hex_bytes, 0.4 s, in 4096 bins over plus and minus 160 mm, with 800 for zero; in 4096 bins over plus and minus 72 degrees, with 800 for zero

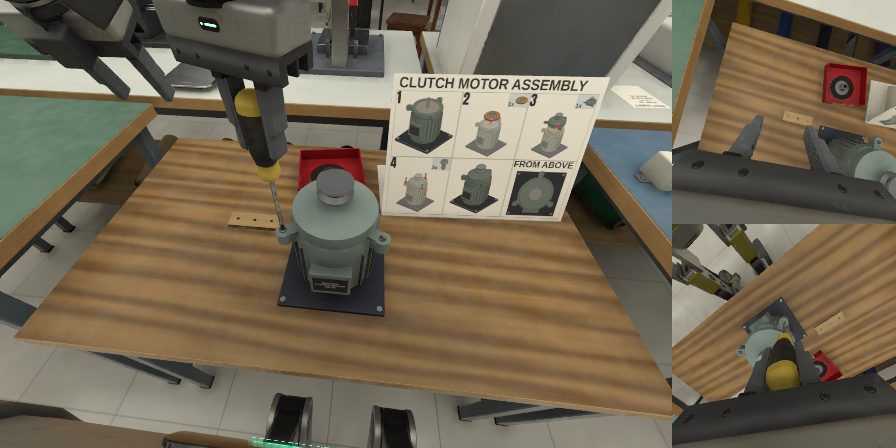R -78 164 248, 0 100 0, -89 0 46, 29. L -272 172 384, 3 91 40, 100 0 -8, 56. Base. Head 6 51. Camera 490, 0 78 63, 100 0 0

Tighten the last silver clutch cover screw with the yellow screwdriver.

8007F68037F37FED62FED8008008008008008007CD800800800800800
